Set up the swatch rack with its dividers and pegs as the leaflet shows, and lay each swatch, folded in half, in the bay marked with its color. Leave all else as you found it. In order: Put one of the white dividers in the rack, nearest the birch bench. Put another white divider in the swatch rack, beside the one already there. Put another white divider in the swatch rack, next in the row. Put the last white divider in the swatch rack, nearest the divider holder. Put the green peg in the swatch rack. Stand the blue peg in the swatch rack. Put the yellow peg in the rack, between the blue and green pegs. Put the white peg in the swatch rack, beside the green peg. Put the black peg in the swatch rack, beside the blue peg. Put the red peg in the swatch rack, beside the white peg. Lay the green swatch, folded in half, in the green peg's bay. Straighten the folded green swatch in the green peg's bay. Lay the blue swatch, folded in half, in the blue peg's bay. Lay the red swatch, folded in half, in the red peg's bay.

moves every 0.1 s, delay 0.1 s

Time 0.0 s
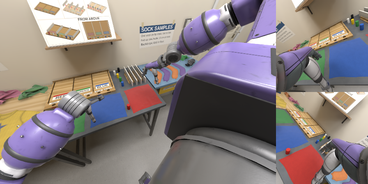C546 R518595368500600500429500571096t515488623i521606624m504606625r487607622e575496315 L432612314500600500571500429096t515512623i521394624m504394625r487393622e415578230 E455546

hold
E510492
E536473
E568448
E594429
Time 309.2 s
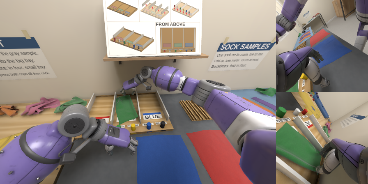C535 R485597380491592537401495488039t515521624i524576626m506575625r490540566e567552318 L485600289501600500401500490066t515494624i523413625m506413626r490460566e412578241 E472536

Rt499499500i500498500m500499500r500500501
Ri500499500m500499500
hold
Rt500499500
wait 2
R500502502500499499500
R500504505499498499500
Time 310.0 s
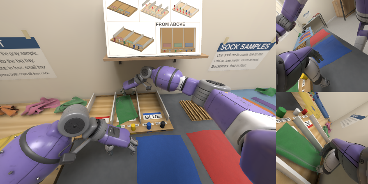C535 R485597380491592537401495488034t515522624i524572625m506571625r490540566e567552318 L485600289501600500401500490066t515494624i523413625m506413626r490460566e412578241 E472536

R500507508498497498500
R501509509498496497500
R501509510499496497500
R501509511499497498500
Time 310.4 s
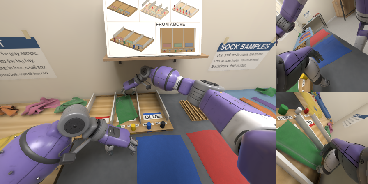C535 R485600382492594534401497484034t515522624i524572625m506571625r490540566e562552319 L485600289500600500401500490066t515494624i523413625m506413626r490460566e412578241 E472536

R501511509499497498500
R501512507499498498500
R500512505499499499500
R500513503
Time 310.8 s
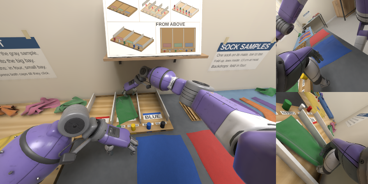C535 R486605386493594532402500479034t515522624i524572625m506571625r490540566e555553320 L485600289500600500401500490066t515494624i523413625m506413626r490460566e412578241 E472536

R500514502
R500514502
R500511501
R500507501
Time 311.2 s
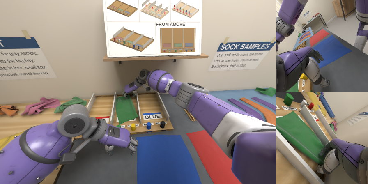C535 R486611387493595532402500479034t515522624i524572625m506571625r490540566e552556320 L485600289500600500401500490066t515494624i523413625m506413626r490460566e412578241 E472536

R500504501
hold
hold
hold
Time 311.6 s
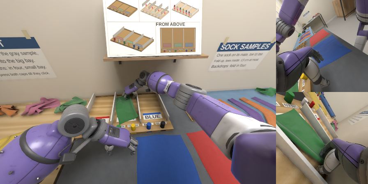C535 R486613388493595532402500479034t515522624i524572625m506571625r490540566e551557319 L485600289501600500401500490066t515494624i523413625m506413626r490460566e412578241 E472536

Rt500504500i500495500m500495500
hold
Rt500504500i500495500m500495500
Rt500503500i500495500m500495500
Rt500503500i500495500m500495500
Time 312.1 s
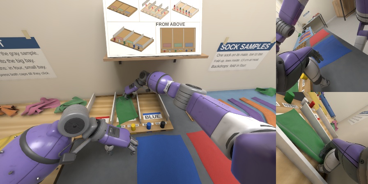C535 R486613388493595532402500479025t515526624i524566625m506566625r490540566e551557319 L485600289501600500401500490066t515494624i523413625m506413626r490460566e412578241 E472536

Rt500503500i500495500m500495500
Rt500504500i500495500m500495500
Rt500504500i500495500m500495500
Rt500504500i500494500m500495500
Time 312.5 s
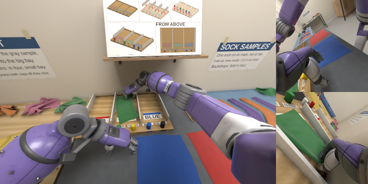C535 R486613388493595532402500479015t515530624i524560626m506560625r490540566e551557319 L485600289501600500401500490066t515494624i523413625m506413626r490460566e412578241 E472536

Rt500504500i500494500m500495500
Rt500504500i500494500m500495500
Rt500504500i500494500m500495500
Rt500504500i500494499m500495500
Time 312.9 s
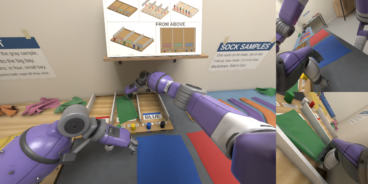C535 R486613388493595532402500479003t515535624i524553626m506553625r490540566e551557319 L485600289501600500401500490066t515494624i523413625m506413626r490460566e412578241 E472536

Rt500504500i500494498m500495500
Rt500505500m500495500
Rt500503500i499498500m500497499
Rt501509497i498497499m499495497r500500499
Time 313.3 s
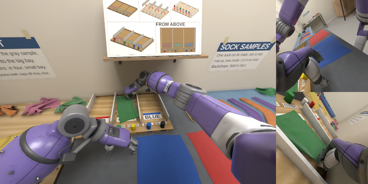C536 R480615386493595532402500479000t515535625i525549625m507550627r490540566e545559318 L479602287501600500401500490066t515494624i523413625m506413626r490460566e406580240 E472536

Rt501515495i497493498m499492496r500500497
Rt502518494i497491497m499491495
Rr500500497
Rr500500497
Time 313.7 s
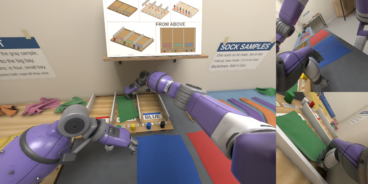C535 R486613388493595532402500479000t514535625i524548625m507549626r490540563e551557319 L485600289501600500401500490066t515494624i523413625m506413626r490460566e412578241 E472536

Rt502519494
Rm498491495r500500497
Rr500501497
hold
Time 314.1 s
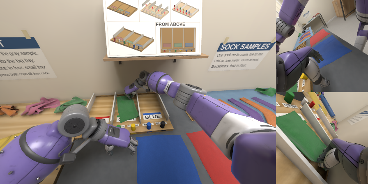C535 R486613388493595532402500479000t514536625i524548625m506549626r490540560e551557320 L485600289501600500401500490066t515494624i523413625m506413626r490460566e412578241 E472536

Rr500501498
Rr500501498
hold
R501500499500501499500r500501499
R502500497501502498500r500501499
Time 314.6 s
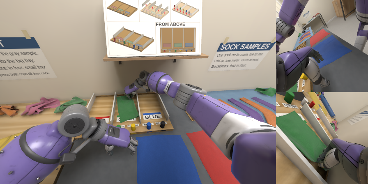C535 R486613388493595532402500479000t514536625i524548625m505549626r490542556e551557320 L485600289501600500401500490066t515494624i523413625m506413626r490460566e412578241 E472536

R503500496501503498500
R503500496501504499500e513496500
R503500496501504499500
R503499496501504498500
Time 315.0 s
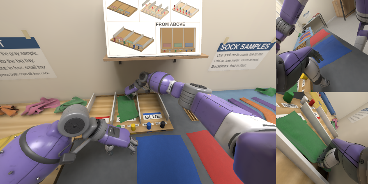C536 R481615385498594534401503484000t515536625i524548625m505548626r490543556e549558318 L479602287501600500401501490066t515494624i523413625m506413626r490460566e406580240 E472536

R502500496
R501499498
R500500499500501500500
R500500500
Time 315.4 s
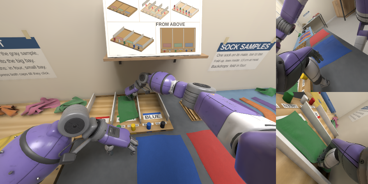C536 R482615383500594534401505487000t515536625i524548625m505548626r490543556e552557318 L479602287501600500401501490066t515494624i523413625m506413626r490460566e406580240 E472536

hold
hold
Rt502516495i498495498m501494497r500500501
Rt501508497i500503500m501502498r500498504
Rt500498499i501511501m501511500r500497507
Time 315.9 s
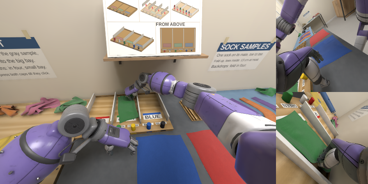C536 R482615383500594534401505488000t515536625i524548625m506549626r490543556e553557318 L479602287501600500401500490066t515494624i523413625m506413626r490460566e406580240 E472536

Rt500495499i500514501m500513499r500499506
Rt500493500i500515500m500512500r500499506
Rt500495500i500508499m500506500r500500504
Ri500502499m500501500
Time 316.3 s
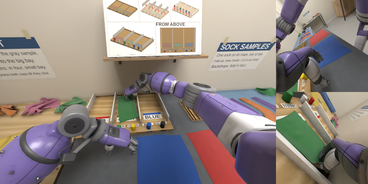C536 R482615383500594534401505488016t515532624i524563626m506563625r490540564e553557318 L479602287501600500401500490066t515494624i523413625m506413626r490460566e406580240 E472536

Ri500499500
hold
hold
R500494500
R500487499
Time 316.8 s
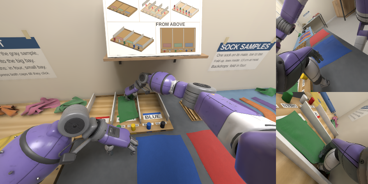C536 R482615383500594534401505488017t515531624i524563626m506562625r490541566e553557318 L479602287501600500401500490066t515494624i523413625m506413626r490460566e406580240 E472536

R500481496500500502500
R499478492500500503500
R498477487501500504500
R498479485501500506500
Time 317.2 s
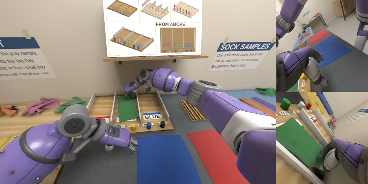C536 R481606381498594535401502488017t515530624i524563626m506562625r490541566e556554318 L479602287501600500401501490066t515494624i523413625m506413626r490460566e406580240 E472536

R499484486501500505500
R499489489501500504500
R499495495
hold
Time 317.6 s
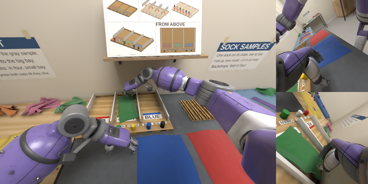C536 R481600376491593537401495488017t515530624i524563626m506562625r490541566e564553316 L479602287501600500401501490066t515494624i523413625m506413626r490460566e406580240 E472536

hold
hold
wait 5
R499500491499500500500t500494501i500506500m500506501
R499500480498500499500t500489501i500512500m500512501
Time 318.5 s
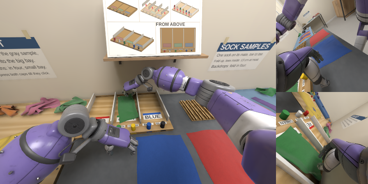C536 R481599376491593537401495488017t515531624i524563626m506562625r490541566e564553316 L479602287501600500401500490066t515494624i523413625m506413626r490460566e406580240 E472536

R499500469496500499500t500484500i500516500m500517500e515494496
R498499461495500499500t500482500i500517500m500518500
R498499457494500499500t500486500i500513500m500513500
R498501456493501498500t500492500
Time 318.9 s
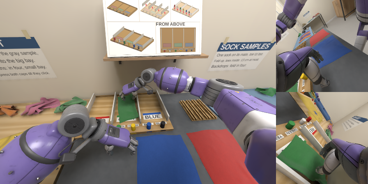C535 R486597364492594532401496488050t515515625i524579626m506580625r490541566e576549316 L485600288501600500401501490066t515494624i523413625m506413626r490460566e412578241 E472536

R498502458490502498500
R497501459488502498500
R498501461486502497500
R498502466485502497500
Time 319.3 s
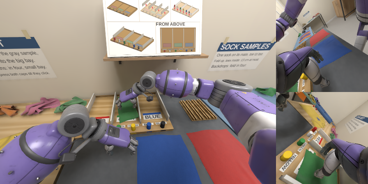C535 R485598345496598519400497491064t515507625i524587626m506587626r490541566e580549314 L485600289501600500401501490066t515494624i523413625m506413626r490460566e412578241 E472536

R498502472487502497500
R499501481491502498500
R500501490495501499500
hold
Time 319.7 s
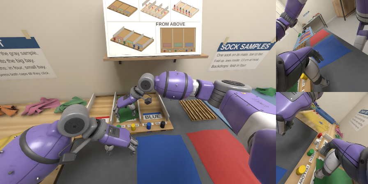C535 R484598332500600502400500495065t515507625i524587626m506587626r490541566e579549314 L485600288501600500401501490066t515494624i523413625m506413626r490460566e412578241 E472536

R500500500
hold
hold
B494496500
B484489500
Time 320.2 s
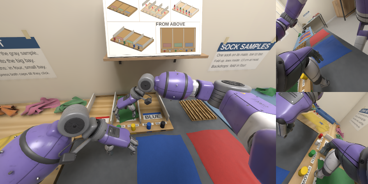C535 R485598331500600500400500495065t515507625i524587626m506587626r490541566e579550314 L485600288501600500401500490066t515494624i523413625m506413626r490460566e412578241 E472536

B473482500
B463476501
B457471501
B453468501
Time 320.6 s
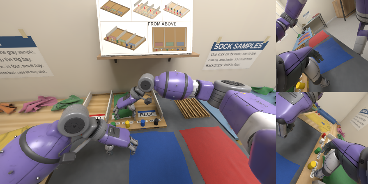C537 R484597327500600500400500495065t515507625i524587626m506587626r490541566e579548309 L485598284501600500401501490066t515494624i523413625m506413626r490460566e412576236 E472536

B451467500
B453469500
B458472501
B464476501
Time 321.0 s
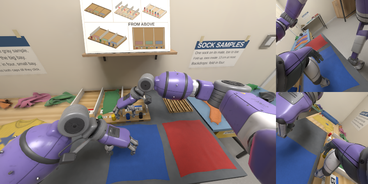C536 R485597331500600500400500495065t515507625i524587626m506587626r490541566e580548313 L486599288500600500401500490066t515494624i523413625m506413626r490460566e412577240 E472536

B474482500
B484490500
hold
hold
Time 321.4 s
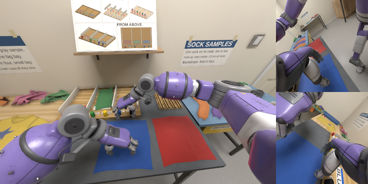C536 R482599330500600500400500495065t515507625i524587626m506587626r490541566e576551313 L483601287500600500401500490066t515494624i523413625m506413626r490460566e409579240 E472536

hold
R500500500
hold
hold
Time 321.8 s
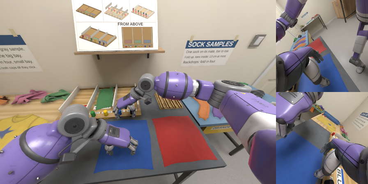C536 R482599330500600500400500495065t515507625i524587626m506587626r490541566e577550313 L483601287501600500401501490066t515494624i523413625m506413626r490460566e410579240 E472536

hold
hold
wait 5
R500502500 L500502500
R500512502 L502510502500503500500
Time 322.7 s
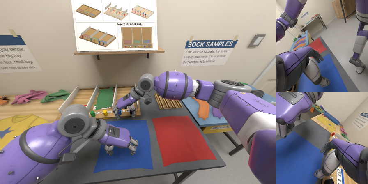C536 R482599330500600500400500495065t515507625i524587626m506587626r490541566e577551313 L483601287501600500401501490066t515494624i523413625m506413626r490460566e410579240 E472536

R500522503 L503520504500506501500
R501526503 L503524503
R500526501 L501524501
R500527499 L500524499
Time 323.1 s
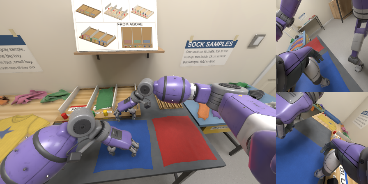C536 R482607331500600500400500495065t515507625i524587626m506587626r490541566e576554312 L484608288500600500400500495066t515494624i523413625m506413626r490460566e412581239 E472536

R500525500 L500523499
R500520501 L500519500
R500514500 L500514500
R500507499 L500507500
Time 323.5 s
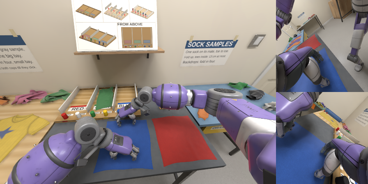C536 R482618331500600500400500495065t515507625i524587626m506587626r490541566e575558311 L484618288500600500400500495066t515494624i523413625m506413626r490460566e413584236 E472536

hold
L500500500
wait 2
L500501500
R500501500
